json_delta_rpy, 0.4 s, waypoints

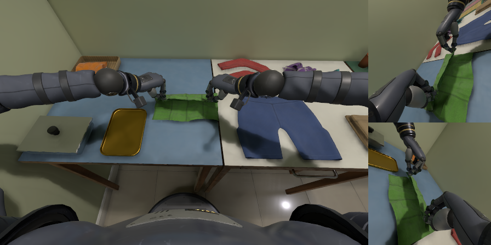R 519 -109 72, 18 18 -97, 69 68 26, 0, tips 17 41 124, 23 53 124, 6 46 125, -10 43 56, -22 42 51. L 529 86 71, 19 -18 -97, -68 69 -26, 0, tips 15 -42 124, 23 -46 124, 2 -47 125, -10 -43 56, -22 -42 51. Base. Head 0 57. Camera 120 0 516, 54 0 -84, 0 -100 0

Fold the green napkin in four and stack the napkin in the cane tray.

{"right": {"position": {"x": -27.4, "y": 1.7, "z": -18.1}, "rotation": {"roll": 0.0, "pitch": 0.1, "yaw": 0.1}, "thumb": {"thumb_x": 1.4, "thumb_y": 26.8, "thumb_z": -13.0}, "index": {"index_x": -2.3, "index_y": -11.4, "index_z": -5.0}, "middle": {"middle_x": -1.5, "middle_y": -12.1, "middle_z": -7.5}, "ring": {"ring_x": -0.2, "ring_y": 0.3, "ring_z": -0.3}, "little": {"little_x": 0.7, "little_y": -0.9, "little_z": 0.6}}, "left": {"position": {"x": -22.8, "y": 1.1, "z": -16.3}, "rotation": {"roll": 0.1, "pitch": 0.1, "yaw": 0.0}, "thumb": {"thumb_x": 2.5, "thumb_y": -18.8, "thumb_z": -7.7}, "index": {"index_x": -3.2, "index_y": 8.8, "index_z": -3.6}, "middle": {"middle_x": 2.1, "middle_y": 9.2, "middle_z": -5.4}, "ring": {"ring_x": 0.1, "ring_y": 0.6, "ring_z": 0.4}, "little": {"little_x": 0.7, "little_y": 0.9, "little_z": 0.6}}, "base": {"forward": -0.2, "left": 0.0, "turn_left": 0.0}}
